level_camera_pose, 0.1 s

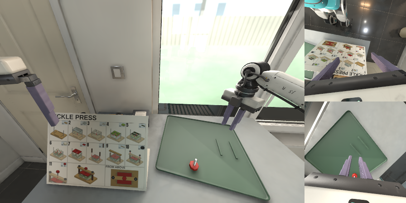R 367 355 384, 0 100 1, 42 1 -91, 28. L -345 197 213, 0 100 0, -97 0 -26, 128. Base. Camera 528, 0 51 86, 100 0 0
R592589346500600501542501409028 L414549303500600500403500474128 B500500500

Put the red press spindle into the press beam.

R592589346500600501542500409028 B500500439
